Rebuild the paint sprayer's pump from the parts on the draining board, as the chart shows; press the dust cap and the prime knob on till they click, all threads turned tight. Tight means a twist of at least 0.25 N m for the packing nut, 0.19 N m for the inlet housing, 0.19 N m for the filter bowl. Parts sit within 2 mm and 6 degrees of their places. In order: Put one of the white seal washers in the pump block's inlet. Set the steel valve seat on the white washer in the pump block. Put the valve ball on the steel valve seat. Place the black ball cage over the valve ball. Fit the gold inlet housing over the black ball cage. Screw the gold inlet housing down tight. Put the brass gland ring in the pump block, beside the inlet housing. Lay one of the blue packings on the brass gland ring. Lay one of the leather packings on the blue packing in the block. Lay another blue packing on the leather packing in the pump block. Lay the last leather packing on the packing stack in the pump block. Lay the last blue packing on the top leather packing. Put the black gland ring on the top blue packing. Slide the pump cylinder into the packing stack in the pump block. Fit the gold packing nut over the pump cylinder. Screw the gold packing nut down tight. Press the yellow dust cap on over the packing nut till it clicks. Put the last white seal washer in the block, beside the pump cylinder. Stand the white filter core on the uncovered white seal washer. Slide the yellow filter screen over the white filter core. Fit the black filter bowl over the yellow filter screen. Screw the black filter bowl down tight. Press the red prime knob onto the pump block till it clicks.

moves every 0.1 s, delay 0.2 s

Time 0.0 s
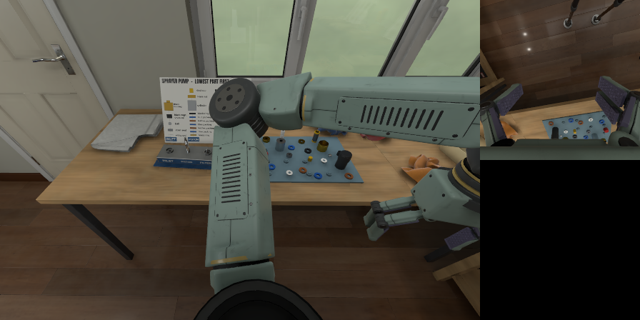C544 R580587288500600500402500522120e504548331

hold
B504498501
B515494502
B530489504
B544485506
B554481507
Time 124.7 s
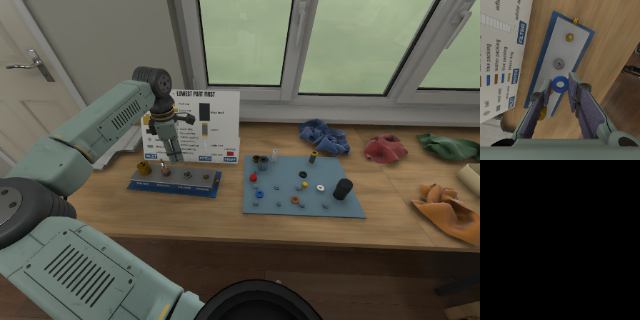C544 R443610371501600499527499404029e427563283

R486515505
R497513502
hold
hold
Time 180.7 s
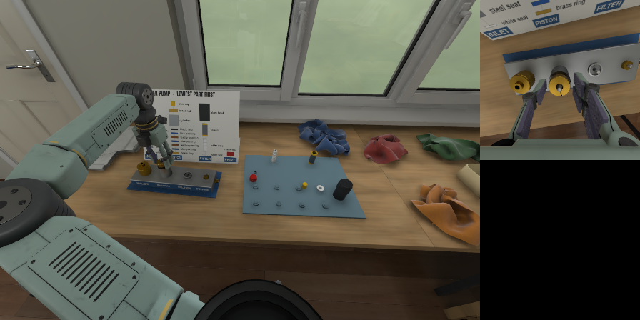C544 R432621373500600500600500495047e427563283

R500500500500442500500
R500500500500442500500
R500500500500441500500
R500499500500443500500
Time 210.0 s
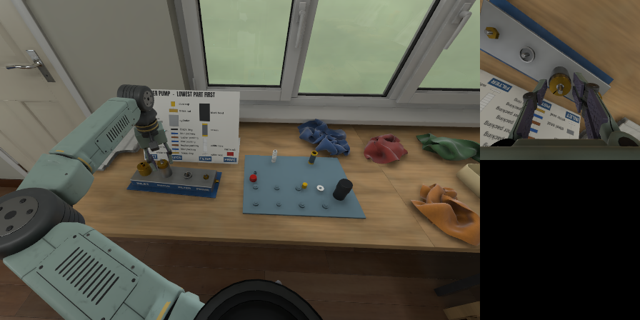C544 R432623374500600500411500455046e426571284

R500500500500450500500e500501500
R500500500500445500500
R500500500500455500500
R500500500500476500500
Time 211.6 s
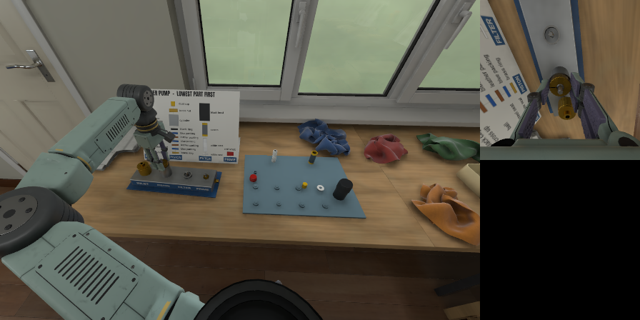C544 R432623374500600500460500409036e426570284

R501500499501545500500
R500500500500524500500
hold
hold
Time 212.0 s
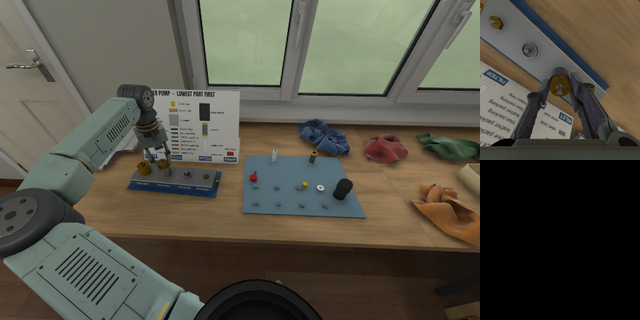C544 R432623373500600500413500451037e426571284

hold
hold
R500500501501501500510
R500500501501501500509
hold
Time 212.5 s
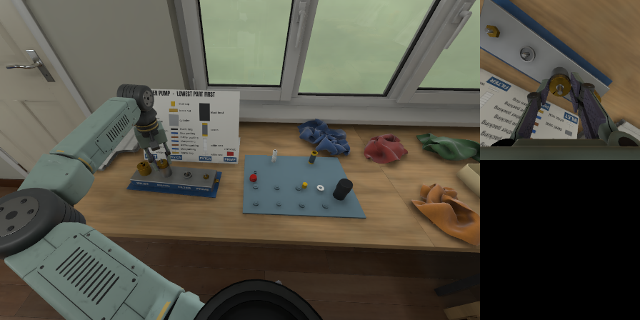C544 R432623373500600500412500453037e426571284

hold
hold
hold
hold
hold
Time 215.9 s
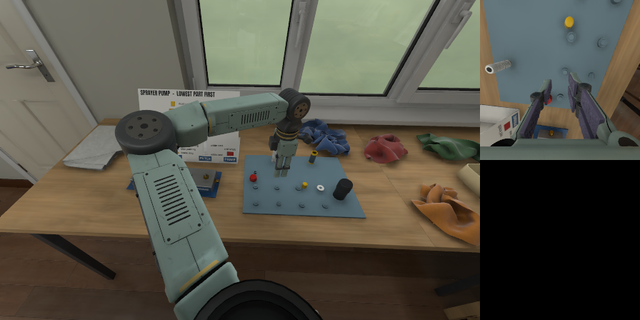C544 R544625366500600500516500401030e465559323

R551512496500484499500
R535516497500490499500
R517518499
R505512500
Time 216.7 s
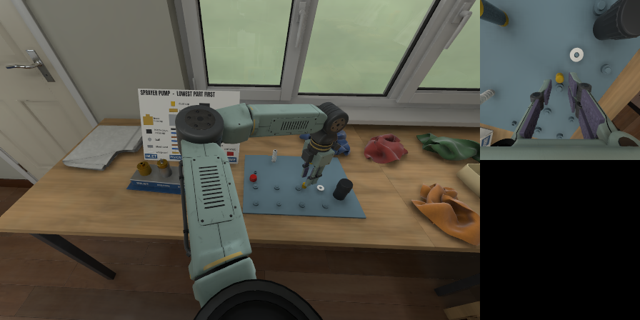C544 R565633364500600500536500407030e482562331

R500508500
R500516500
R500522500
R500521500500500500478
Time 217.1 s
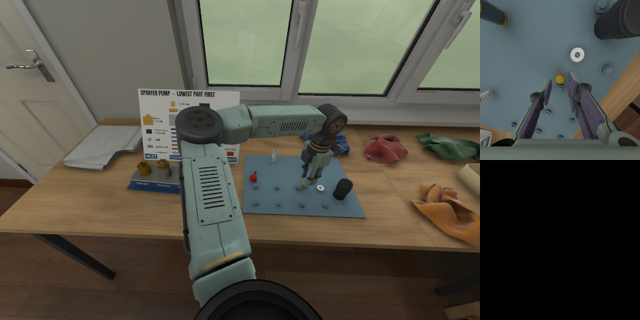C544 R565636365500600500536500407030e482563332

R500514500
R500506500
hold
hold
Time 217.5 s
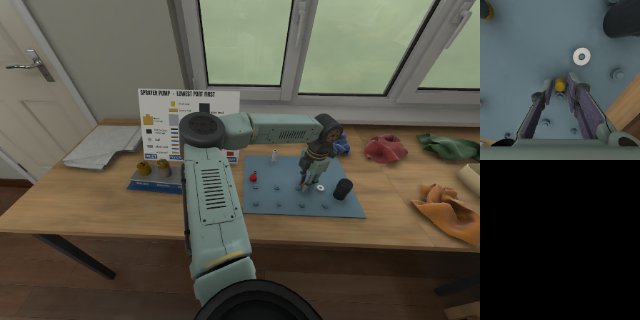C544 R565642365500600500536500407019e482566332

hold
hold
hold
R500491501
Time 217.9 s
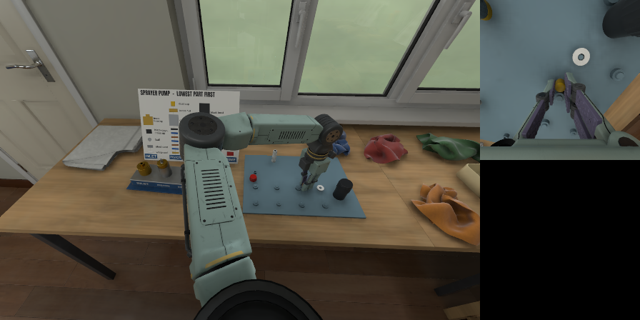C544 R565642364500600499536499407016e482566332

R497482501501500500500
R487472502
R474471502
R458475503
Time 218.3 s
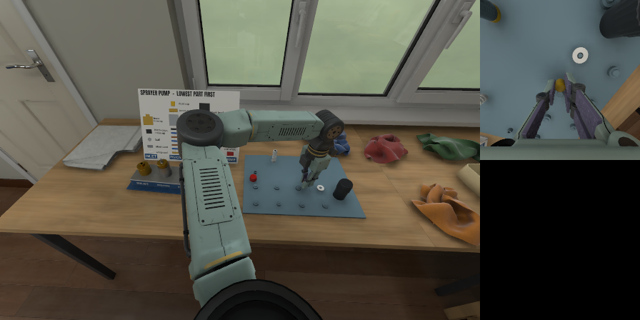C544 R563636365500600501536500407015e480563331

R449485503
R444489504e457498478
R444490504499501500500
R445489504
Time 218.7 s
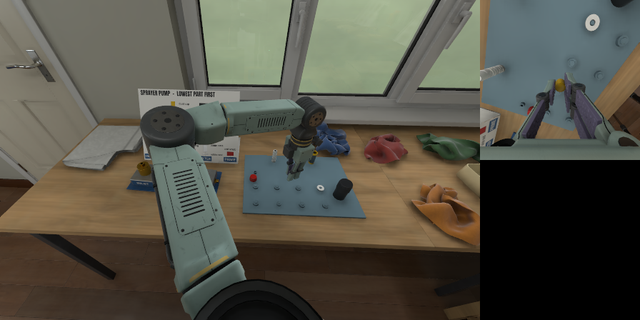C544 R544628366500600501537501407015e464559323

R445489504500502501500
R444489504500502501500
R444490504
R443490505499502500500
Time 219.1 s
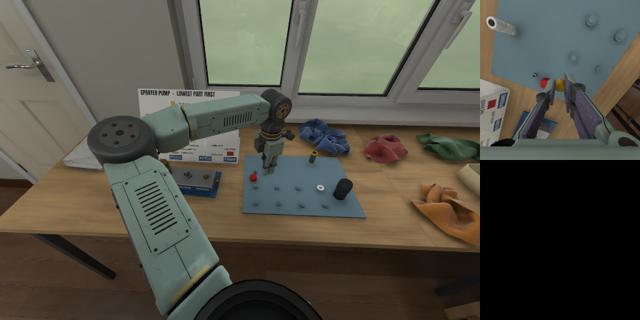C544 R521624367500600501534500406015e449558312

R445489505
R444489504500502501500
R445490503500503501500
R444489504
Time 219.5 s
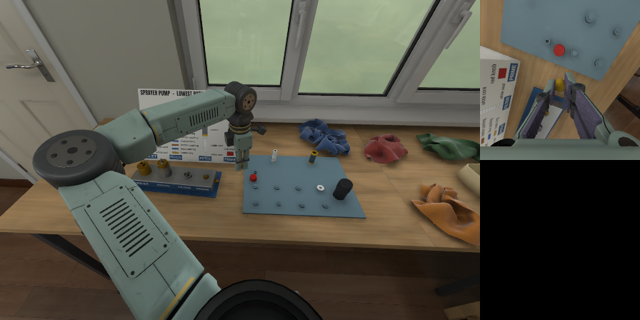C544 R498619369501600500532500405015e439558300

R445490504500502500500
R443490504
R444490504500502501500
R444489505
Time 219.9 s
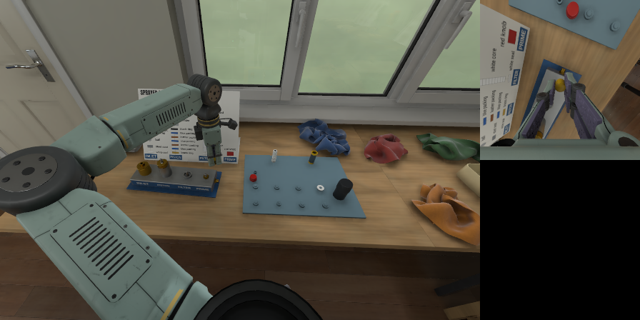C544 R475615371501600500529500404015e432558291

R444489504
R445489504
R444490504
R447493504
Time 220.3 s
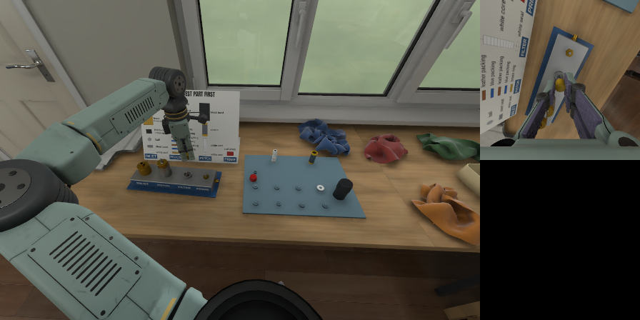C544 R451610372500600500527500404015e429558285

R452498503
R467507502
R485515502
R497513501500501501500
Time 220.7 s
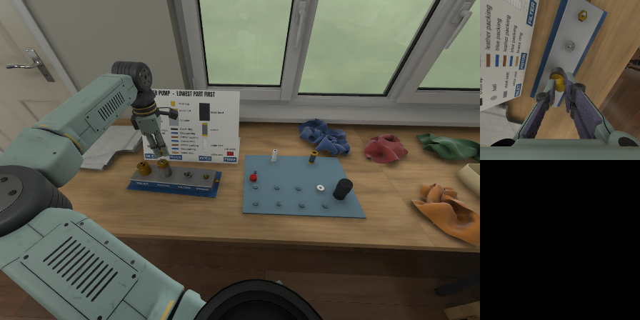C544 R432609373501600500528500404015e428559284

hold
hold
hold
hold
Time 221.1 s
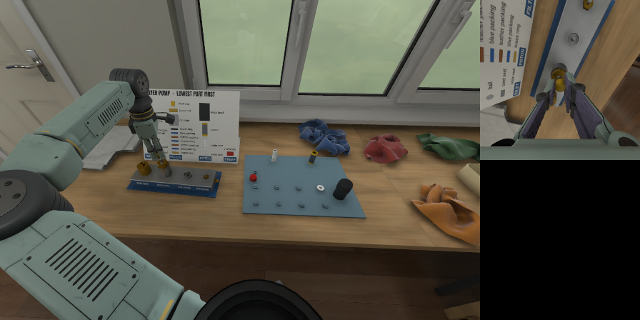C544 R431613373500600500527500404015e428560284

R501502501
R500505501
R500508501
R500509500
R500509500
R500508500
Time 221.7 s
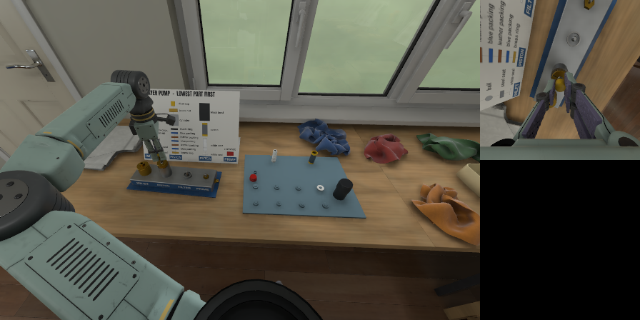C544 R432615374500600500527500404015e427562284

hold
hold
hold
hold
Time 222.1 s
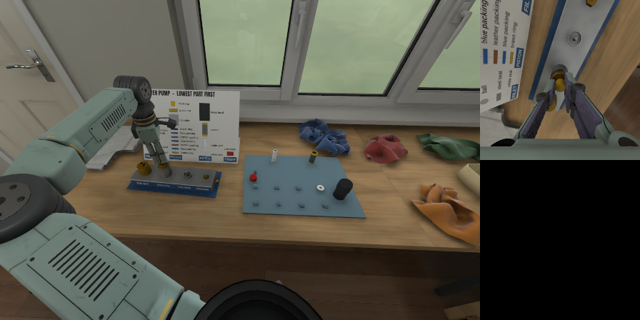C544 R432617374500600500527500404015e427563284

hold
R500502500
R500504500
R500505500
R500506500
R500508500
R500509500
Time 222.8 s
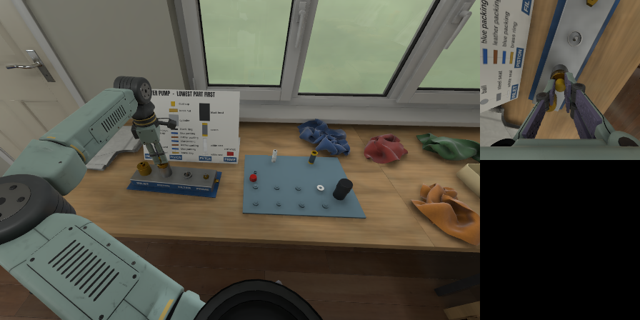C544 R431618374500600500527500404015e427563284

hold
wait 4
R501506500
R501503500500500499500
R501500500
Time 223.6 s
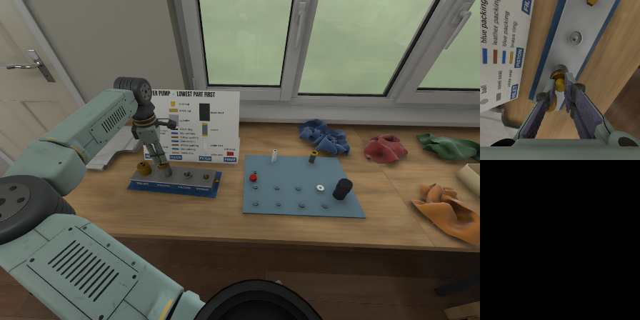C544 R431618374499600500527500404015e427563284

R501497500
hold
hold
hold
hold
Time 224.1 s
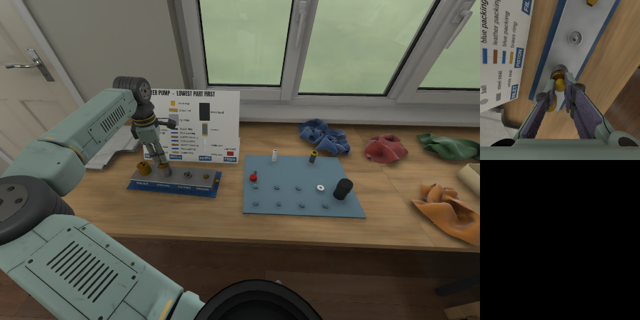C544 R432618374500600500527500404015e427563283

hold
R501497500500500500510
hold
hold
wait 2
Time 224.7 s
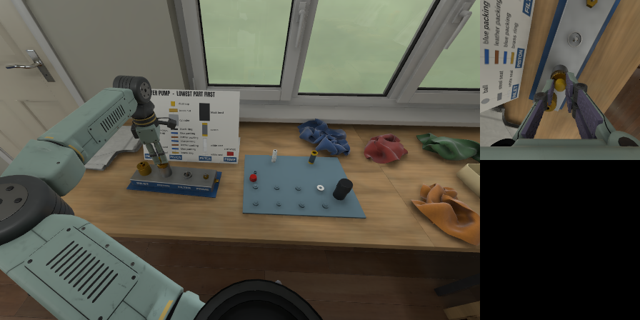C544 R432617374500600501527501404026e427563283

hold
R500495500
R499487500
R507479499
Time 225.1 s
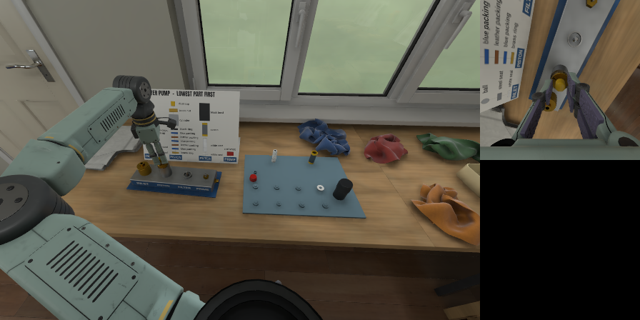C544 R432616374500600500527500404026e427562283

R521476498
R536481497500500500512
R548492496
R554501495
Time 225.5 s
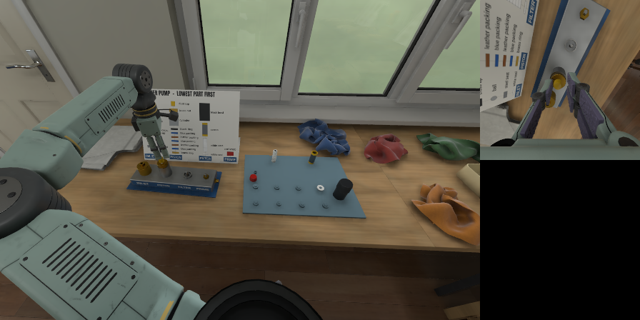C544 R439608373500600501527501404026e428558283

R558504495
R557504495
R557505495499501499500
R557505495
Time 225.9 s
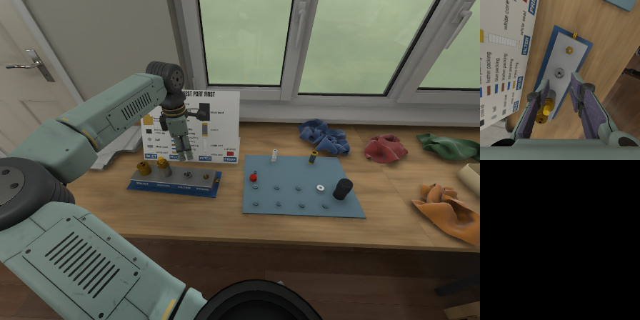C544 R462609371499600501527501404038e430556287

R558505495
R558504495
R556504495
R558504495500501500500
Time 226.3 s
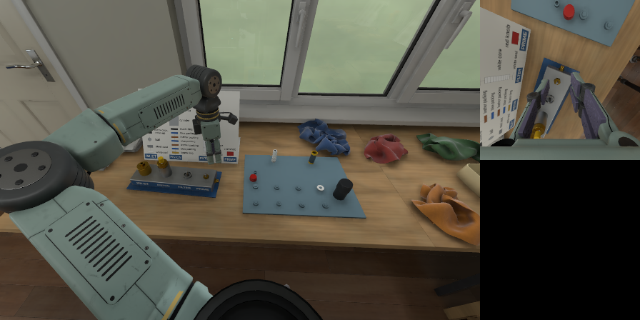C544 R486611369500600500526500403038e435554294

R556504495
R557504495500501499500
R557504495
R558504495500501499500
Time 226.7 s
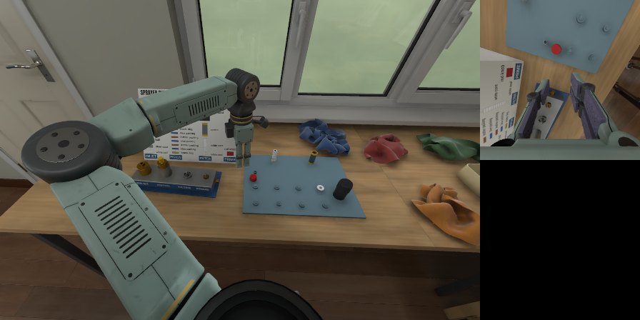C544 R509612367500600500525500403038e444553305

R557504495
R557504495
R556504495
R556504495500501500500
